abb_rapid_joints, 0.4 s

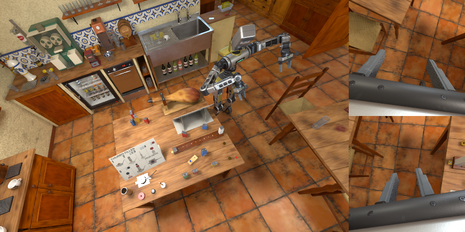R joints 70 64 -46 128 -104 97 47, 428 -249 333, 50 7 -86, 14 -99 0, 36. L joints 111 67 -82 123 -91 88 49, 429 248 382, 49 -7 -87, -13 -99 1, 85. Torso joints 485. Base. Camera 913 -1080 1421, -52 17 -83, 51 85 -14
T_ROB_R: MoveAbsJ [70.4,64.2,-45.8,127.6,-104.3,96.6,47.3], vmax, fine, tool0;
T_ROB_R: g_MoveTo 35.9;
T_ROB_L: MoveAbsJ [110.7,67.2,-82.0,122.9,-90.6,88.3,49.0], vmax, fine, tool0;
T_ROB_L: g_MoveTo 85.3;
Set_torso [484.6];
Set_base [0.0,0.0,0.0];

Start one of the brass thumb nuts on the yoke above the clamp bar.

T_ROB_R: MoveAbsJ [70.4,64.3,-45.7,127.7,-104.2,96.6,47.3], vmax, fine, tool0;
T_ROB_L: MoveAbsJ [110.7,67.1,-82.0,123.0,-90.6,88.3,49.1], vmax, fine, tool0;
Set_base [127.5,-8.1,-7.4];
